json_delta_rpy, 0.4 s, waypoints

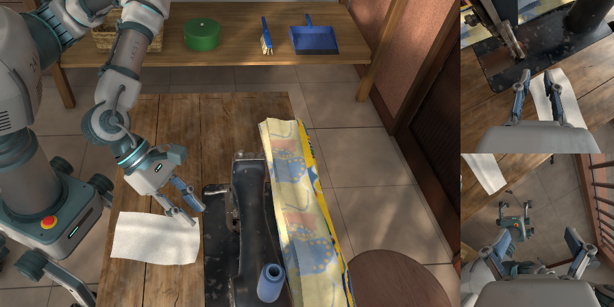R 447 -302 1017, 0 0 -100, 0 -100 0, 96. L 619 -63 818, 71 -3 -71, -4 -100 0, 26. Camera 813 -374 1401, -24 61 -75, 91 41 4

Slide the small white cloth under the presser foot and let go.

{"right": {"position": {"x": -0.3, "y": -0.1, "z": -0.1}}, "left": {"position": {"x": -0.3, "y": -0.1, "z": -36.5}, "rotation": {"roll": 0.2, "pitch": -0.1, "yaw": -1.8}}}
